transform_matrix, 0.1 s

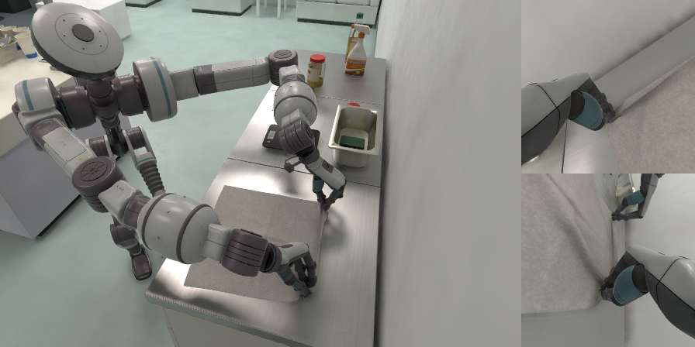R 972 313 27, 48 26 -84, -46 89 1, 0, tips 21 46 154, 30 60 154, 11 60 155. L 755 532 24, 0 -1 -100, -70 -71 0, 0, tips 19 -55 151, 31 -61 154, 3 -60 154. Camera 1319 -7 805, -67 36 -66, 47 88 0
right matrix: -0.751 -0.455 0.479 0.972 -0.376 0.890 0.257 0.313 -0.543 0.013 -0.839 0.027; gripper: 0.000; thumb: 0.021 0.046 0.154; index: 0.030 0.060 0.154; middle: 0.011 0.060 0.155
left matrix: 0.713 -0.701 0.004 0.755 -0.701 -0.713 -0.006 0.532 0.007 0.002 -1.000 0.024; gripper: 0.000; thumb: 0.019 -0.055 0.151; index: 0.031 -0.061 0.154; middle: 0.003 -0.060 0.154

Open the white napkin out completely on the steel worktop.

right matrix: -0.751 -0.454 0.479 0.974 -0.375 0.891 0.257 0.313 -0.543 0.013 -0.839 0.027; thumb: 0.026 0.083 0.137; index: 0.028 0.038 0.144; middle: 0.007 0.049 0.148
left matrix: 0.713 -0.701 0.003 0.756 -0.701 -0.713 -0.006 0.535 0.007 0.002 -1.000 0.023; thumb: 0.026 -0.082 0.138; index: 0.028 -0.039 0.144; middle: 0.007 -0.050 0.149
